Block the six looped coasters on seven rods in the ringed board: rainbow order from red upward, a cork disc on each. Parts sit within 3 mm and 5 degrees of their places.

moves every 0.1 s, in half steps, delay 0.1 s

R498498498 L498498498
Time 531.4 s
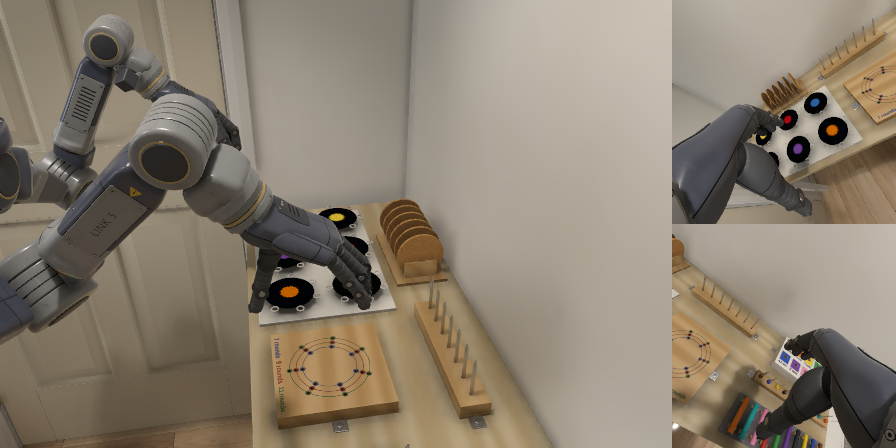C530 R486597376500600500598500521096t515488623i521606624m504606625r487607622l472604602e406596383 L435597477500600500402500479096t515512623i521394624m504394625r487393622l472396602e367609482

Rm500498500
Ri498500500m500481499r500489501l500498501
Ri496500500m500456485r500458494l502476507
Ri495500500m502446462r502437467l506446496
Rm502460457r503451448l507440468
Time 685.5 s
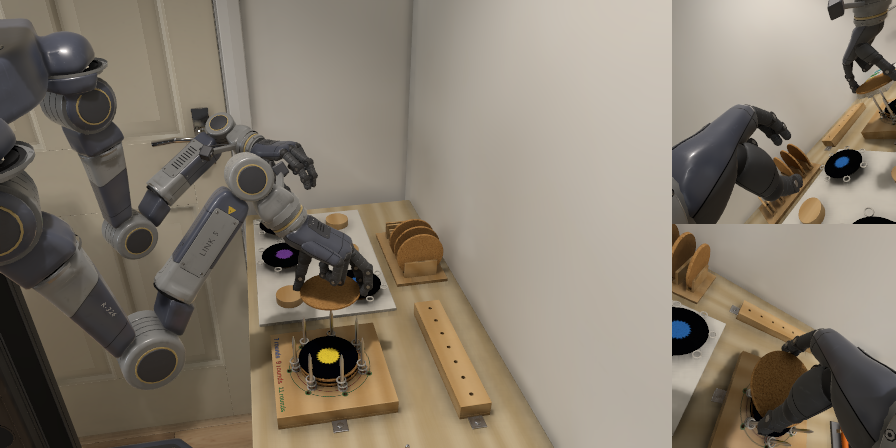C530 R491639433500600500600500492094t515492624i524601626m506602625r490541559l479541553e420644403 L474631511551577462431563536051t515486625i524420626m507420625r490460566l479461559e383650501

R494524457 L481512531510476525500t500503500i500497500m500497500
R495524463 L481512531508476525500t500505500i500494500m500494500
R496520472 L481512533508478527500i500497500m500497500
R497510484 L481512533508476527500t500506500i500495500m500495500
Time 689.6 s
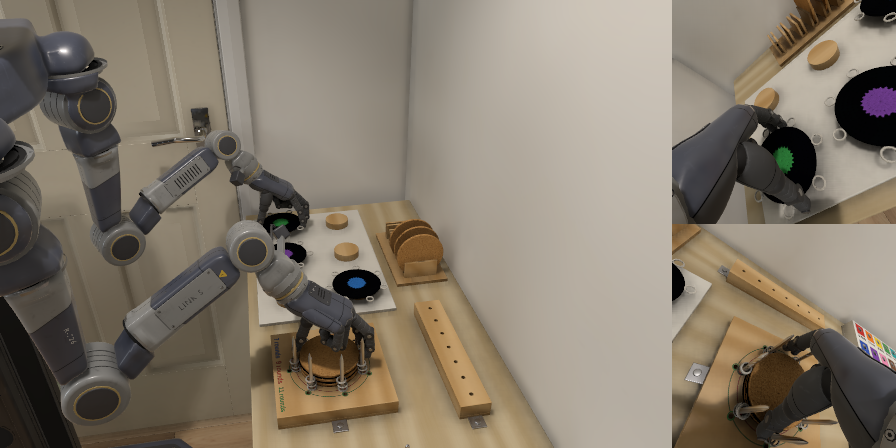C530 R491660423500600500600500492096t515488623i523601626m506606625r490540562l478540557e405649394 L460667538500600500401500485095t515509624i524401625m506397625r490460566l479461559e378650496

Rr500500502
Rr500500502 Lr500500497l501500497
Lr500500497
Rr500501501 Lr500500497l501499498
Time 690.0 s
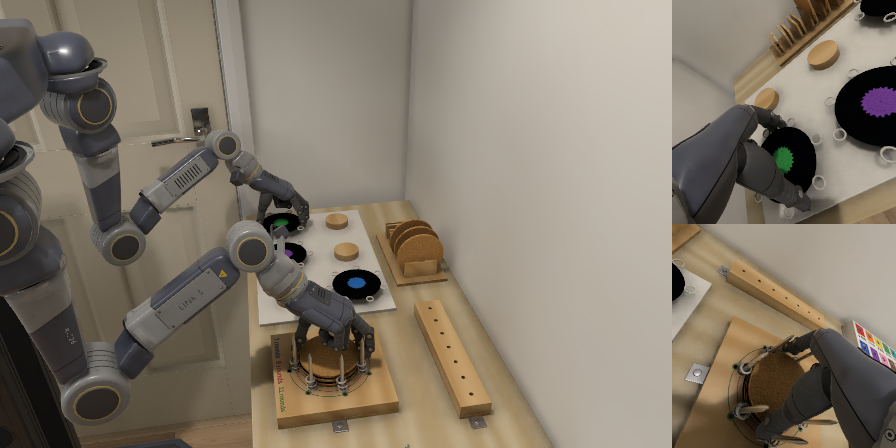C530 R491660423500600500600500493096t515488623i523601626m506606625r490539565l479539559e405649394 L460667538500600500401500485094t515508624i524401626m506398625r490460562l479461556e378650496

Rr500501501
Lm500504500r500499498l500499498
hold
R498496498 L498496500
R498480498 L498478500r499499499
R498458498 L498456500
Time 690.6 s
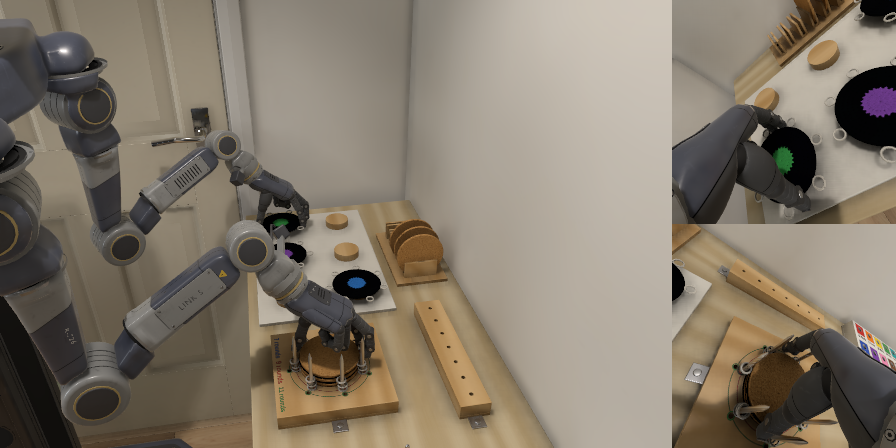C530 R491660423500600500600500493096t515488623i523601626m506606625r490540566l479539559e405649394 L460666538500600500401500485094t515508624i524401626m506398625r490459559l479460554e379650497

R498438500 L498436498
R500426498 L498424498
R503420490 L501420490
R508422479 L504424478
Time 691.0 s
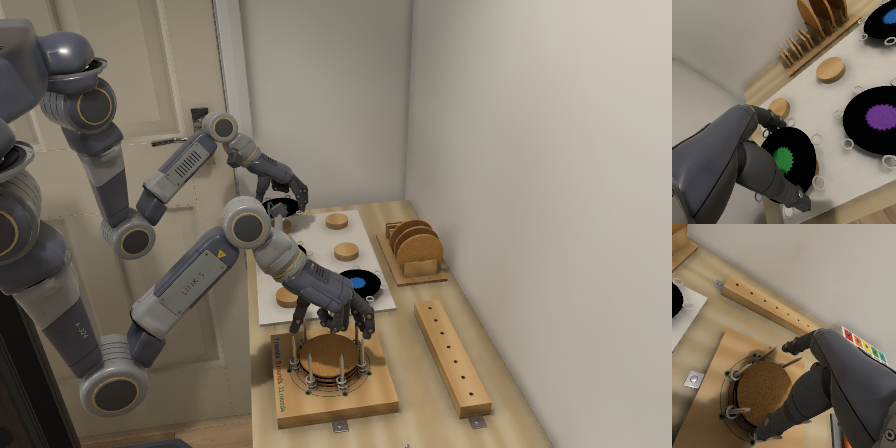C530 R491646422501600500600499493096t515488623i523601626m506606625r490540566l479539559e415646398 L460652538500600500401500485094t515508624i524401626m506398625r490459559l479460554e385649505

R518442449501500494500 L508436458500506500500
R531464422499500488500 L513454437500510500500
R536478407499500488500 L520474413500514500500
R538486403499500488500 L523488400500518500500e510498501
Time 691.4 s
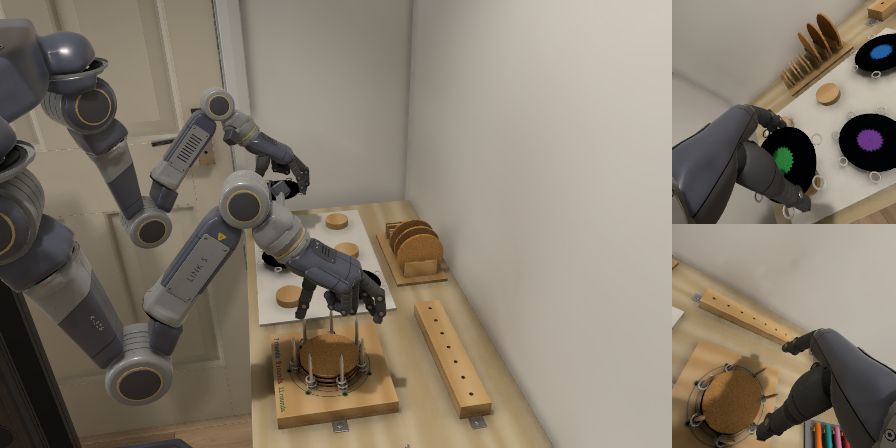C530 R497634410506600499600494493096t515488623i523601626m506606625r490540566l479539559e421644397 L462640527501600500401501490094t515508624i524401626m506398625r490459559l479460554e391647509

R539488401499500486500 L523496394500518500500
R538488403499500486500 L523498394500518500500t499494501i501504500
R538490407499500488500 L523500394498518500500
R533490415499500490500 L523500396498516500500
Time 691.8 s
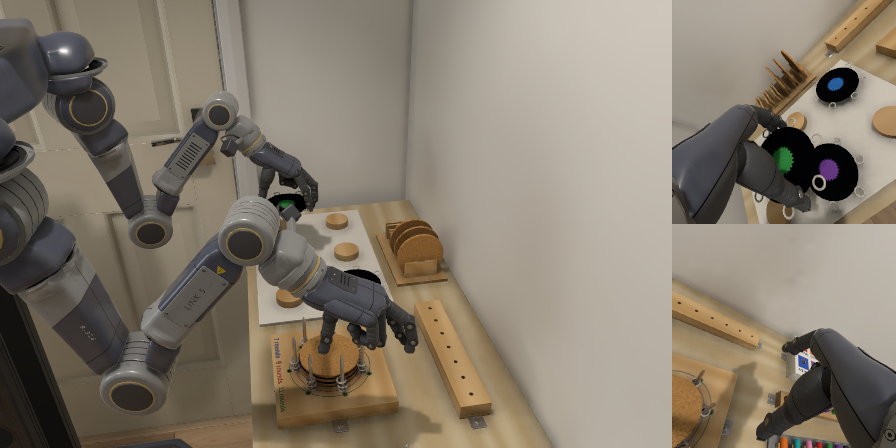C530 R506632388515599499599485493096t515488623i523601626m506606625r490540566l479539559e424644392 L468639504500600501400500504094t515509624i524402625m506398625r490459559l479460554e394647508

R526492436499502492500 L523500396500516500500
R516494457499502492500 L523498396500518500500
R506496480 L523500396498518500500
L523500398498516498500
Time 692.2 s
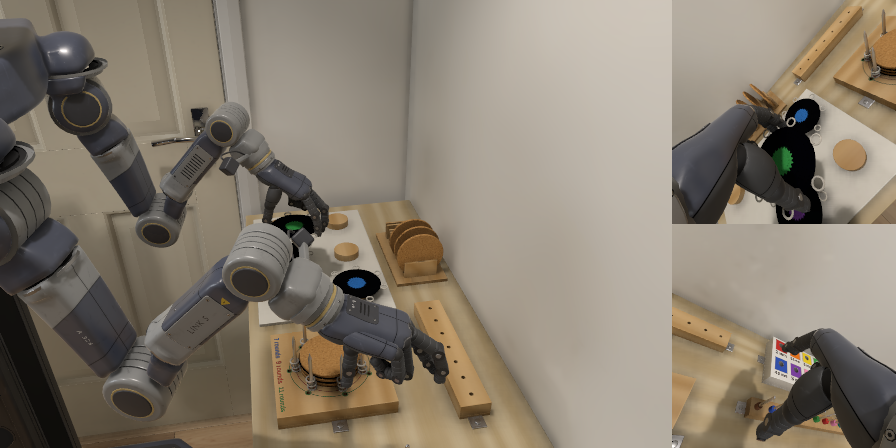C530 R512630376521598498597479492096t515488623i523601626m506606625r490540566l479539559e426643390 L474639481500600501401500517094t514509624i525402625m506398625r490459559l479460554e403645507

R498500500 L523498398500516498500
L523498396500518500500e557476489
L523500396498518500500
R498498502 L523498398498516500500
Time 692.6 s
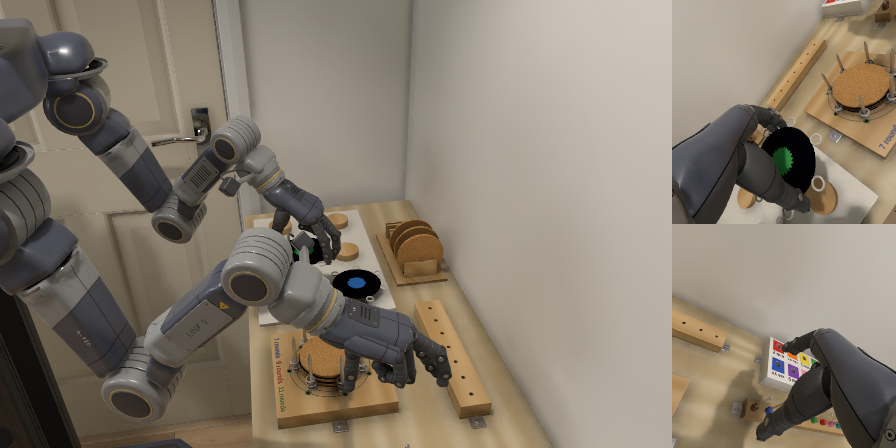C530 R512631375521598498597479492096t515488623i523601626m506606625r490540566l479539559e426643390 L479639457500600501404499530094t514509624i525402625m506398625r490459559l479460554e415640504

L523498396498516500500t501494502i499502501
L523498398498516498500
L523498400498516498500
L520500407498516500500
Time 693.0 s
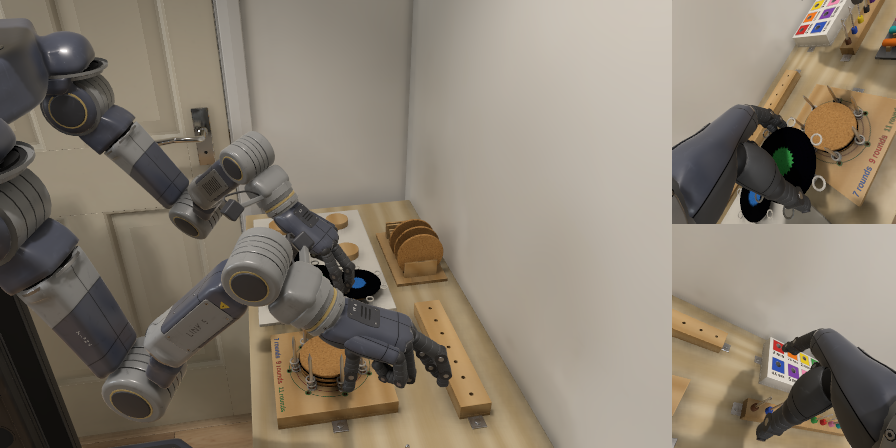C530 R512631376521598498597479492096t515488623i523601626m506606625r490540566l479539559e426643390 L485639434500600501409500541094t515509624i524401625m506398625r490459559l479460554e426633495

L516506427498514500500
L512512451498510498500
L506522472
L501526486
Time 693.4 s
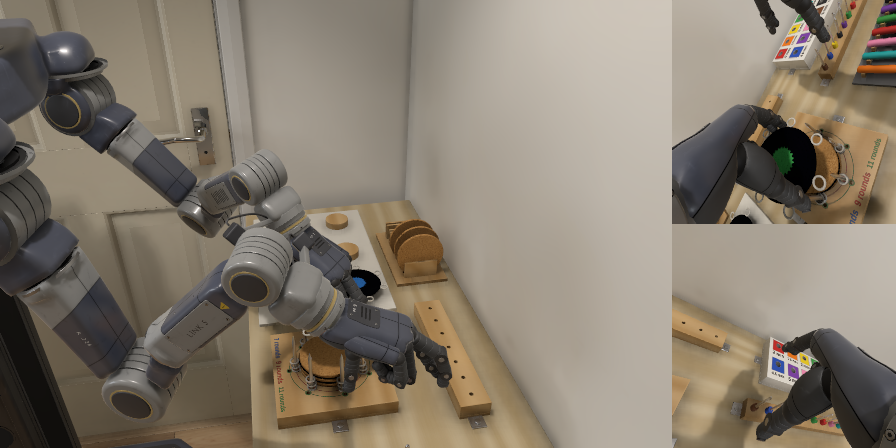C530 R512631375521598498597479492096t515488623i523601626m506606625r490540566l479539559e426643390 L489642419500600500413500549094t515509624i524401625m506398625r490459559l479460554e429630489

L498518496
hold
hold
hold
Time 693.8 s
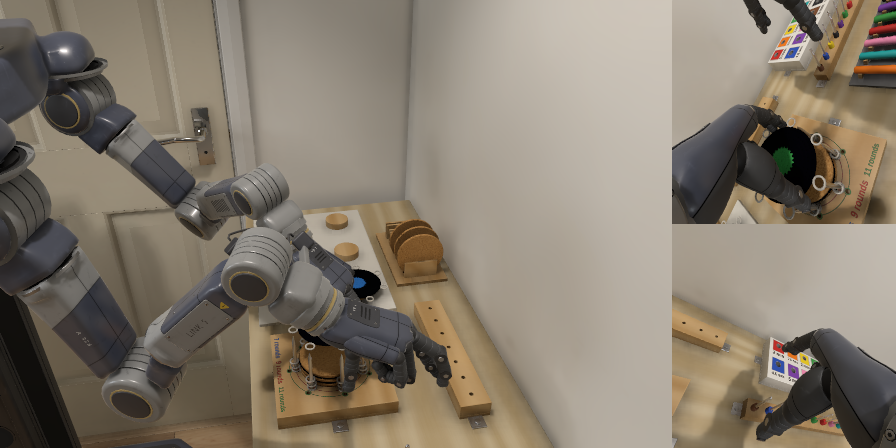C530 R512631375521598498597479492096t515488623i523601626m506606625r490540566l479539559e426643390 L489645418500600500413500549094t515509624i524401625m506398625r490459559l479460554e428630489

hold
hold
R498498504 L498498504
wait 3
L498508502500502500500
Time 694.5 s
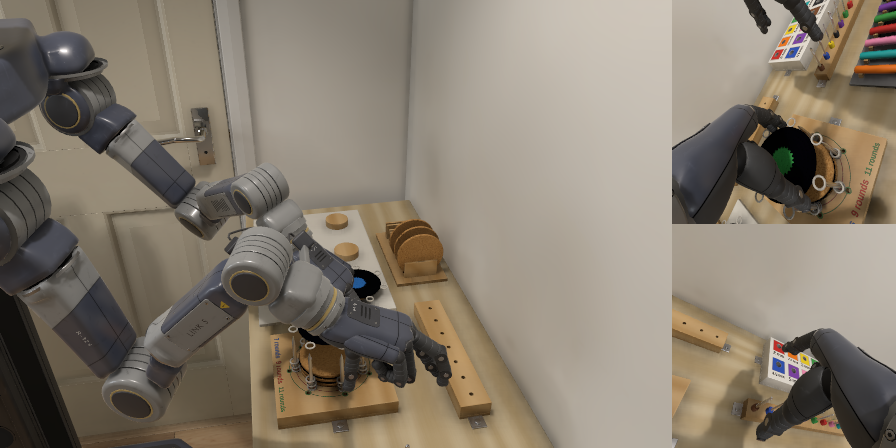C530 R512631376521598498597479492096t515488623i523601626m506606625r490540566l479539559e426643390 L489645418500600500413500549094t515509624i524401625m506398625r490459559l479460554e428630489

L496518502
L496526502500502500500
L498528502
L498534502
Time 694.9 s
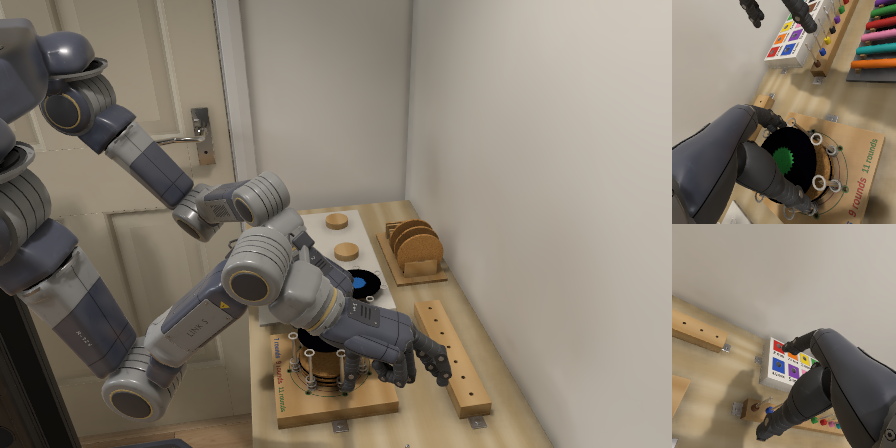C530 R512631376521598498597479492096t515488623i523601626m506606625r490540566l479539559e426643390 L489650418500600500414500550094t515509624i524401625m506398625r490459559l479460554e426632490

L498538502500500500500
L498536502e493506507
L498530502t499496501m500503501
L498516502t500499500i500501500m500501500
